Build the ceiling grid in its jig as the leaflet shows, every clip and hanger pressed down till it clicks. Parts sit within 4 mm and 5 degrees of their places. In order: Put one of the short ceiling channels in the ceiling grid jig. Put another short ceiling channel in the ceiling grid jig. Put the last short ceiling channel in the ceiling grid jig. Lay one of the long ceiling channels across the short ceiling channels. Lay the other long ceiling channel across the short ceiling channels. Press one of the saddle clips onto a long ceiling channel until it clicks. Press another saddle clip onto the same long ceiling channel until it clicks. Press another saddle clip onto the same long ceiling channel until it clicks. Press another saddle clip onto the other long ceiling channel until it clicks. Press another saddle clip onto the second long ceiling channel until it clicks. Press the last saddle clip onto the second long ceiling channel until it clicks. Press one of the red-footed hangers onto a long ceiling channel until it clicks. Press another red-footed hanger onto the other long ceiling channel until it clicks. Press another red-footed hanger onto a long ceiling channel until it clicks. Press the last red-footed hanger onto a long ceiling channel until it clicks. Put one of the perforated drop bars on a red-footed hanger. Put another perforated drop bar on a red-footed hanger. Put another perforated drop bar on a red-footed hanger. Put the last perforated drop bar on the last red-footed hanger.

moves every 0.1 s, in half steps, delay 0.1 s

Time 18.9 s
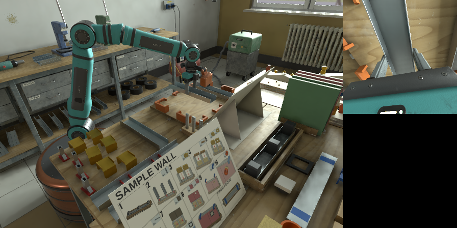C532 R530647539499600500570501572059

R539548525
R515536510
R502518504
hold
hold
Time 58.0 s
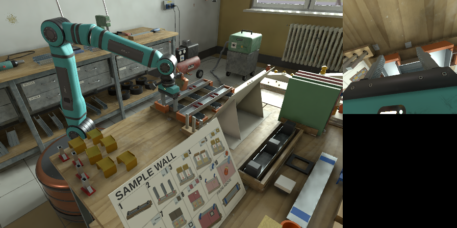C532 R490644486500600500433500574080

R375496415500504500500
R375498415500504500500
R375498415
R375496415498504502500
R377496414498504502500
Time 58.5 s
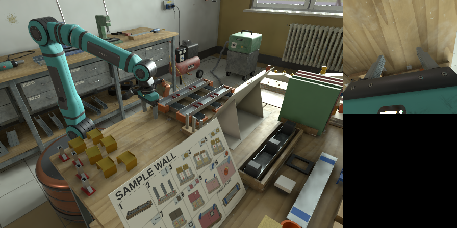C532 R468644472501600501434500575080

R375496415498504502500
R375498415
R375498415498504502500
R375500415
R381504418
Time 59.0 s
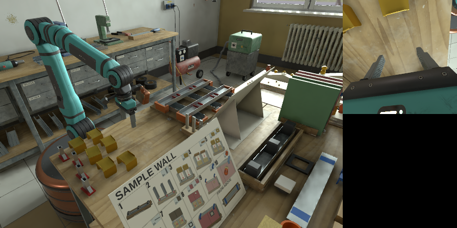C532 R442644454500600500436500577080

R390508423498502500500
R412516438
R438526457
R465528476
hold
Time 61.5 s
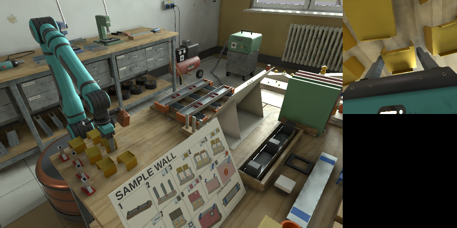C532 R423664441500600501437499578080

R498498500500500500460
R498498502500500500490
R498496502500500500490
R500482502500500500490
R502462504
R512436517
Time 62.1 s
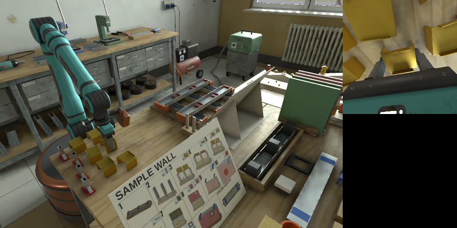C532 R423663441500600501438499578066

R526418533
R550414560
R569420582500498500500
R583434601
R590448608
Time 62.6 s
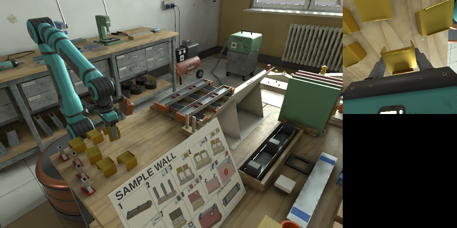C532 R430649450499600500437499578066

R595460613500498498500
R597470615502496498500
R599476617
R597482619502496500500
R599486619502496500500
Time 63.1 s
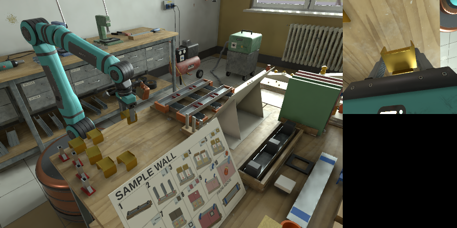C532 R449642471500600500436500577066

R599490619
R599492619502496498500
R599494619
R599494619502496498500
R599494619
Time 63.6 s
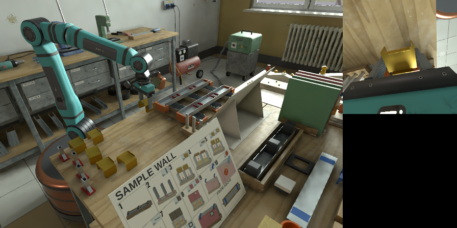C532 R468640493500600500434500575066

R599496619500496500500
R599496619
R599496619
R599496617502498500500
R599494617502496498500
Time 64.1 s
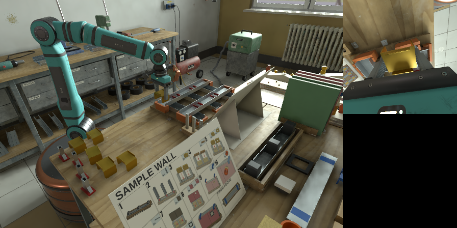C532 R488639515499600499433500574066

R599494617
R599494617502496498500
R599496617
R599496617502496500500
R599496617
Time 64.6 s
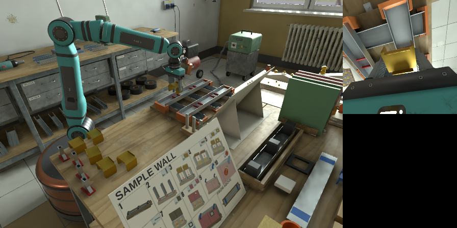C532 R507638538500600500431500573066

R599496617
R597496617502498500500
R597496615
R597496615500496500500
R597498615
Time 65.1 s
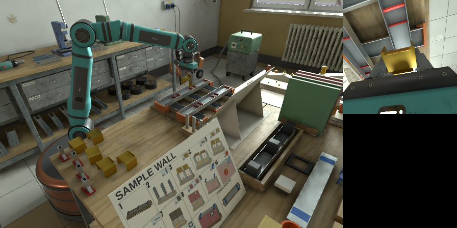C532 R527638560499600500430499571066

R597500613
R590504608502498498500
R580508597
R559516571
R538522546
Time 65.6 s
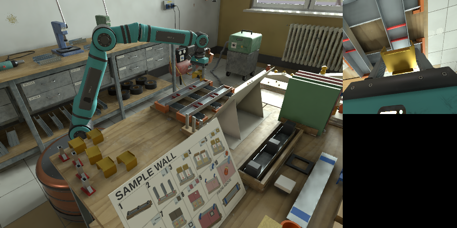C532 R545639581500600500429500570066

R517520522
hold
hold
hold
hold
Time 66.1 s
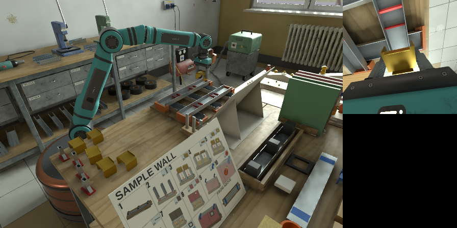C532 R549642585500600500429500570066

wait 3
R496496499
hold
hold
R498508498
R498522498
R498532498
R498534498
R498536498
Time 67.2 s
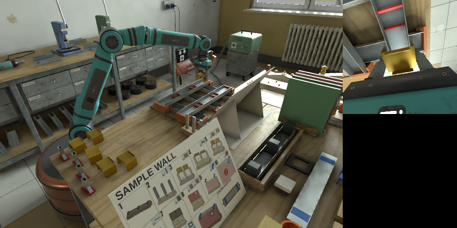C532 R548646585500600500429500570066

R498540498
R498540498
R498538500
R498536500
R498536500
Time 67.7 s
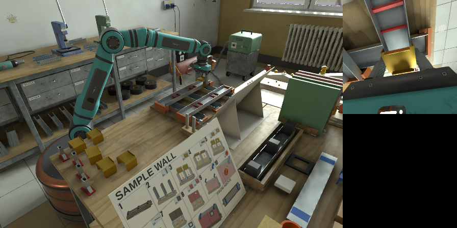C532 R548654585500600500429500570066

R498532498
R498528498
R498526498
R498526498500500500500
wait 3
R498514498
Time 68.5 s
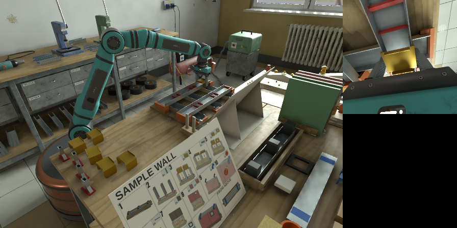C532 R549657585500600501429499570066

R498504498
R498496498
R498492498
hold
hold
hold
R496494499
R496496499500500500512
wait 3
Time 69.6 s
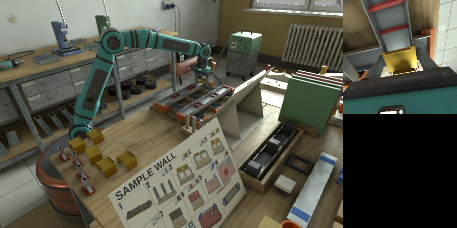C532 R548656585500600501429499570078

R498496500
R498480498
R498462498
R498438498
R493424495
R477430479
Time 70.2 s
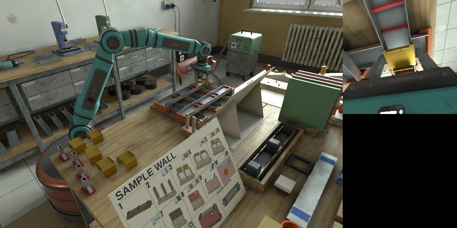C532 R548651585500600501429499570078

R453446460500500498503
R425464435
R405476417
R392484407500500500500
R387490401
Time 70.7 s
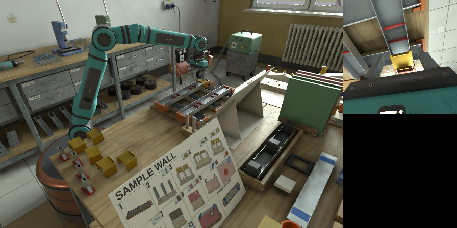C532 R538643575501600501429500570081

R385494397
R385494397
R383496398
R385496397
R385498397
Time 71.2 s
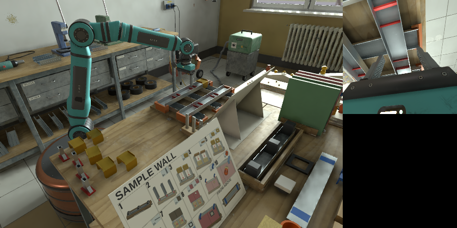C532 R516642556501600501429500570081

R385498397
R383498398
R383498398
R383498398
R385500397
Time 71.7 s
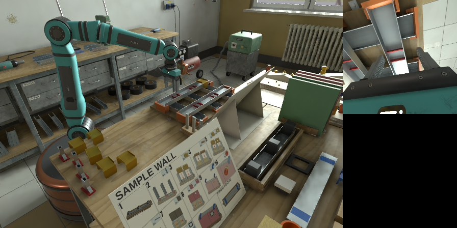C532 R496642538501600501429500570081

R385500397498502502500
R385500397
R385498397
R385498397
R385498399
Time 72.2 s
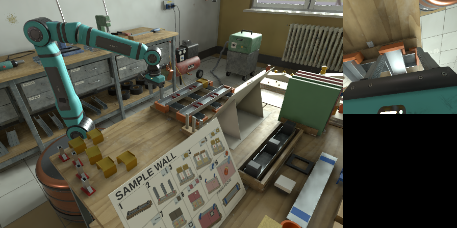C532 R471642517500600501429499571081

R385500399
R385500399
R385500397
R383500398
R383500398
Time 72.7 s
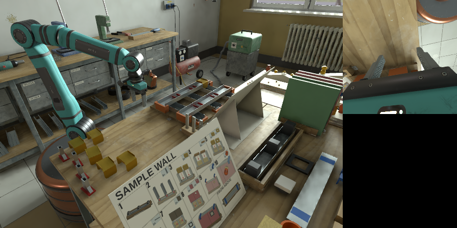C532 R449643497500600501429499571081

R385500397
R385500397
R385500397498502500500
R385502397
R385504397
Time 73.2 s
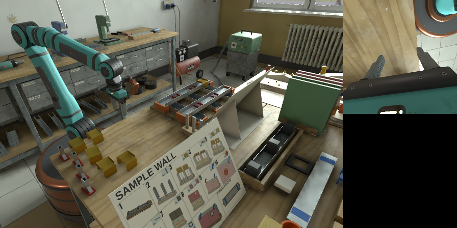C532 R427643478501600501430499571081

R387506399
R391510405
R403512413
R425520435
R452526456
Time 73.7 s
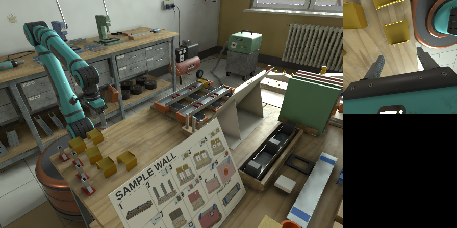C532 R406645460501600501430500571081

R475522477
hold
hold
hold
hold
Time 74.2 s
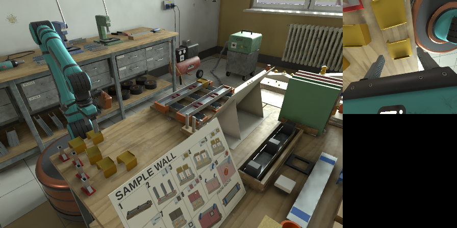C532 R402649456500600500430500571081

hold
hold
hold
R500500502
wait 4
R498512500498500500500
R498530500
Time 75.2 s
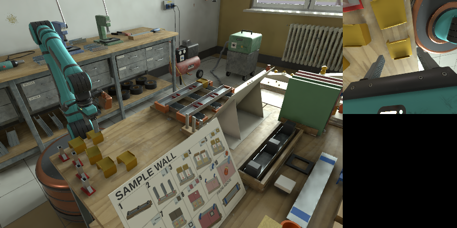C532 R402649456500600500430500571081

R498554500
R498570500
R498572500
R498560500
R498538500
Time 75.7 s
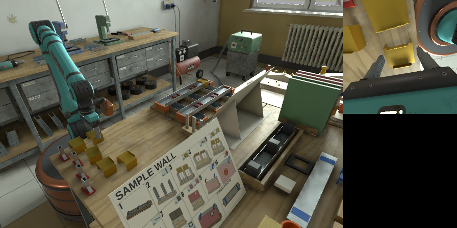C532 R402660456500600500430500571081

hold
R498506502
R498500502500500500460
R498498502500500500460
R500498500500500500460
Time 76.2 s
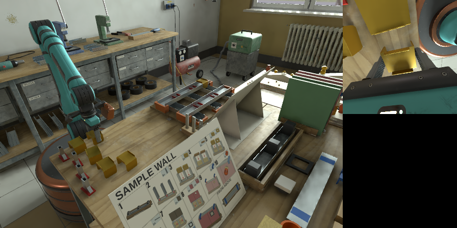C532 R402664456500600500430500571066

R500498500500500500490
R500496500500500500490
R498482500500500500490
R502464504
R516440516
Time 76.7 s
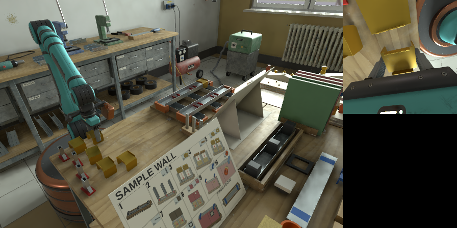C532 R402662456500600500430500571066

R536426534
R563424557
R584432574
R600444588
R606456594
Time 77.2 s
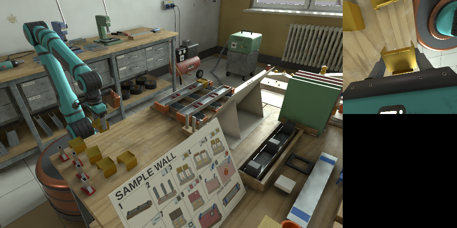C532 R414649466499600499430500571066

R611466597
R611472599
R613478601502498498500
R613480601
R613484601
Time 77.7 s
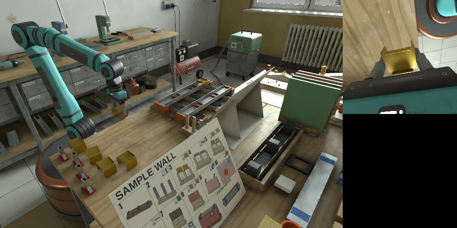C532 R435643484499600499430500571066

R613486601
R613488601
R615490601
R615490601
R615490601
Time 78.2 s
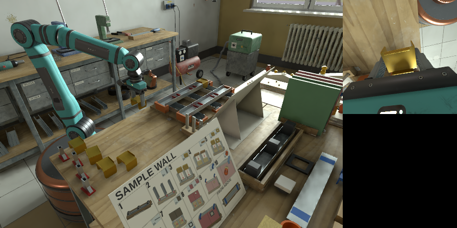C532 R457641503499600499429500571066

R613492603
R613490601
R615492601502498498500
R615490601
R615492601
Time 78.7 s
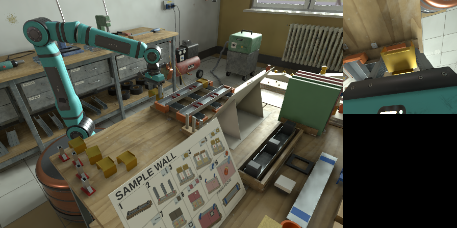C532 R480639522500600499429500570066

R613492601
R613494599502500500500
R613494599
R615496599
R613496599
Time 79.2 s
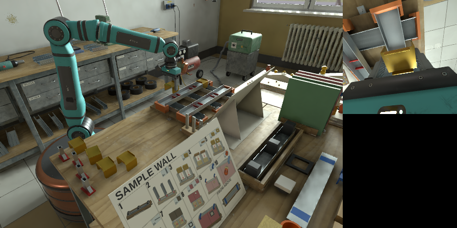C532 R502638541499600500429500570066

R606500592
R593504581
R568514560
R543522539
hold
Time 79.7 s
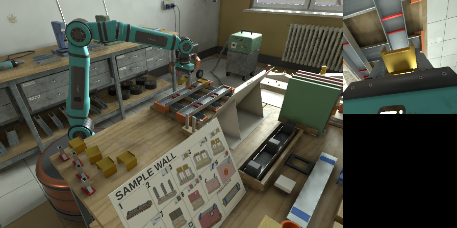C532 R519640555499600500429500570066

R507510507
hold
hold
hold
hold
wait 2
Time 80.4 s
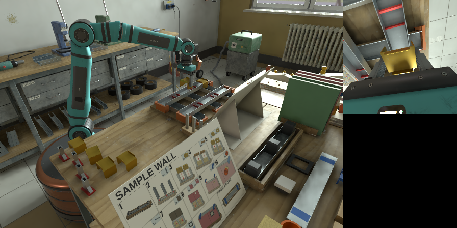C532 R521642557500600500429500570066

R496496499
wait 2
R496510499500498500500
R496524499
R496534499
R498536498
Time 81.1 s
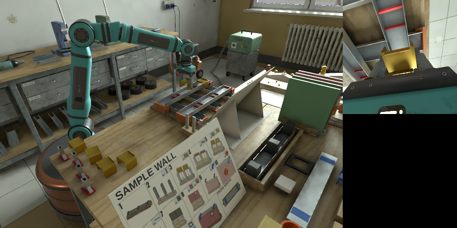C532 R520645557500600500428500570066

R498536498
R498538498
R498538500500500498500
R498538500
R498536500
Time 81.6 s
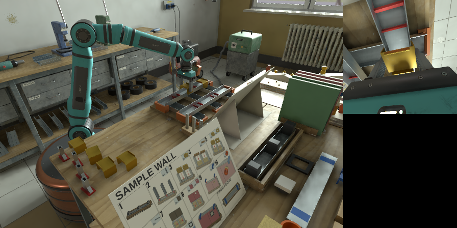C532 R520653557500600500428500570066

R498536498
R498534498
R498530498
R496526499
hold
hold
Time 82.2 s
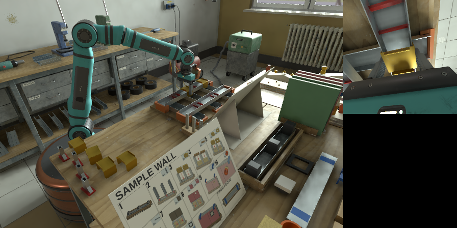C532 R520657557500600500428500570066

hold
R496514499
R496504499
R496498499
R496492499
hold
hold
hold
R496494499
R496496499500500500512
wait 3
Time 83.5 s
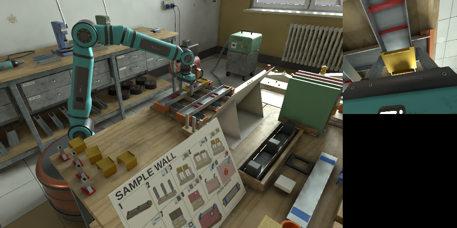C532 R520656557500600500428500570078

R500496500
R500480500
R498462500
R498438498
R495424493
R484430472
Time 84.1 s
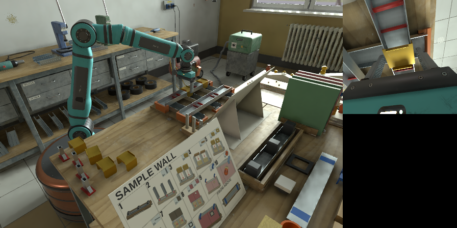C532 R520650557500600500428500570078

R471446445500500500503
R455466411
R444478386
R436486371
R433490365
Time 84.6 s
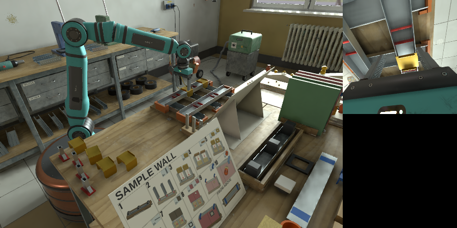C532 R513642541500600500428500570081

R431494363
R430496361
R430496361
R430498359498498500500
R430498359
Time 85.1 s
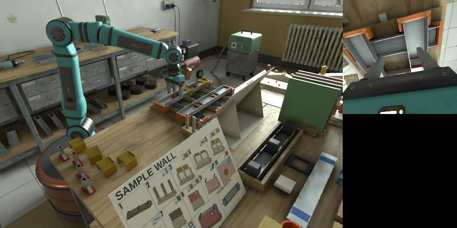C532 R499642514500600500428500570081

R430498359
R430500361
R430498361
R430500361
R430500361
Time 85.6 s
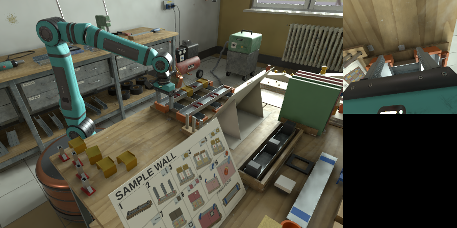C532 R486642488500600500428500569081

R430500361500498500500
R432502361
R432500359
R432500361
R430500359
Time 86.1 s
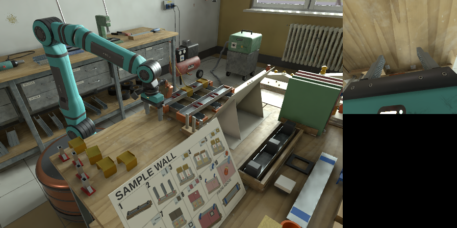C532 R473643461500600501427499568081

R430502361
R432502359
R432504361
R432504361
R433508363
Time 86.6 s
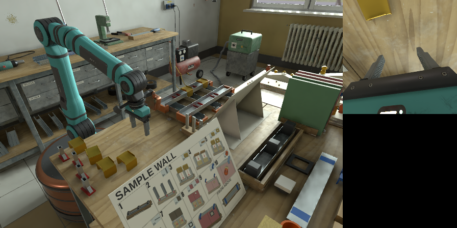C532 R460643435501600501427500568081

R435510369
R441514382
R457522411
R471526443
R486522471
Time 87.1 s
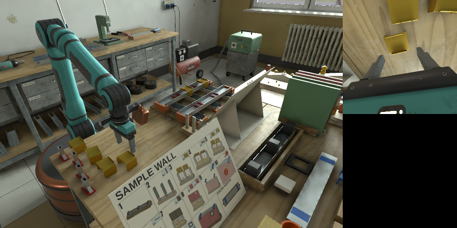C532 R449647414500600501427500568081

hold
R498504498498498500500
hold
hold
hold
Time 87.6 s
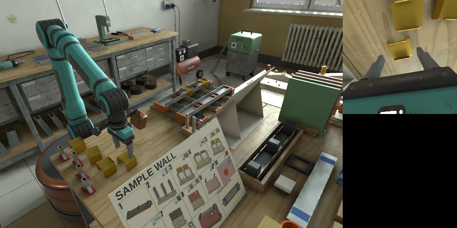C532 R449649412500600500426500568081

hold
hold
R500498502
R502498504
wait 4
R498512502
R498528502
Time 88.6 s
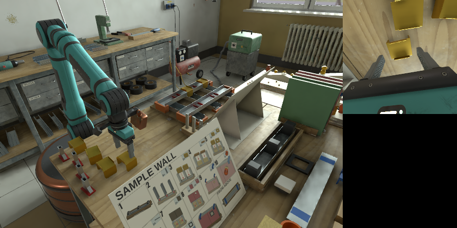C532 R449649412500600500426500568081

R498554502
R498570502
R498570502
R498560502
R498536502
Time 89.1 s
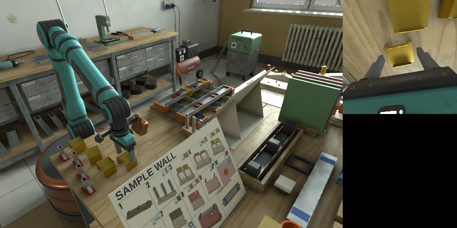C532 R449660412500600500426500568081

hold
R500504502
R500500502500502500460
R500498502500502500460
R500498502500500500460
